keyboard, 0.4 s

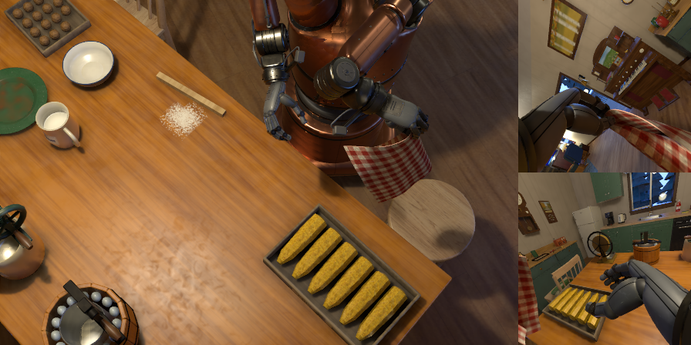R 65 1283 654, 64 47 -60, -69 1 -73, 44, tips 12 11 104, 18 68 106, 4 68 106, -11 69 102. L 303 1153 574, 46 89 -2, -81 43 40, 0, tips 13 -35 103, 17 -47 105, 4 -48 104, -10 -46 101. Camera 2418, -1 92 39, 100 1 0

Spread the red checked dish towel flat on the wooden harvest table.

R> d1
